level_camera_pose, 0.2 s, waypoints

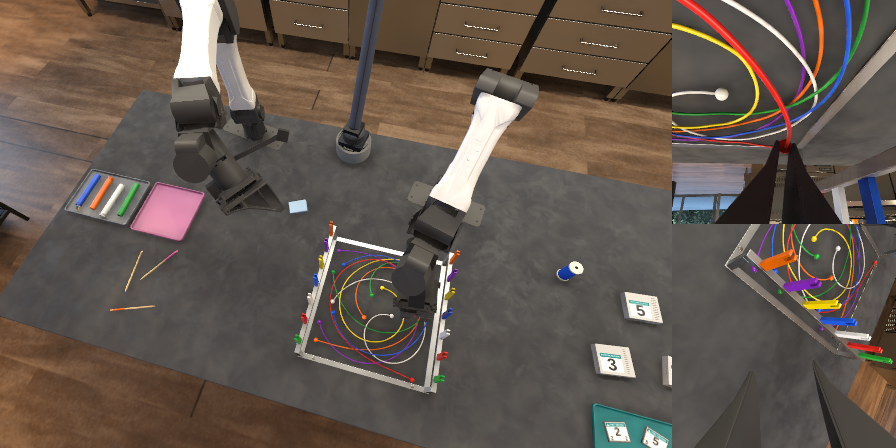R -139 633 359, 44 78 -44, 43 -62 -66, 41. L 156 762 160, 1 79 -61, 97 -16 -19, 8. Camera 820, -2 90 44, 100 2 0
R465658340544578456543438434041 L539691290501579439597484481008

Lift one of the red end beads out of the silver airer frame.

L539679290493578438595486471004
